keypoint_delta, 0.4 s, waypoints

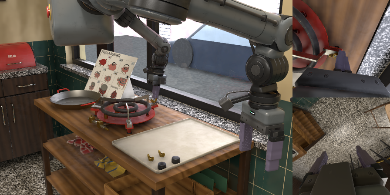R 259 367 717, 0 100 0, 30 0 -95, 94. L 45 551 1779, -11 99 -9, 78 14 61, 0. Base. Camera 1484, 0 30 95, 100 1 0

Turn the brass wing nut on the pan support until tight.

R500500500 L515500463500499501500499501 B500500500
